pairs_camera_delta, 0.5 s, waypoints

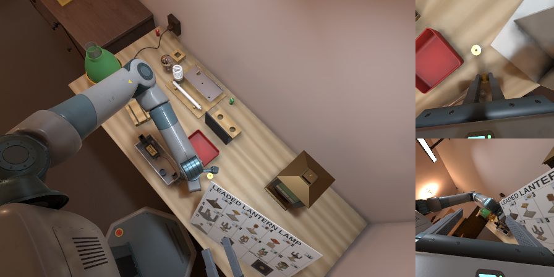R 28 323 771, -34 -90 27, 44 11 89, 128. L -64 186 1124, -3 35 94, 21 92 -33, 24. Base. Camera 1927, 3 -35 -94

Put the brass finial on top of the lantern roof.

L: position x=+24 y=-55 z=-128 rotation rx=-0.2 ry=-1.5 rz=-4.1 grip=-3 | base forward=+0 left=+0 turn_left=+0.0
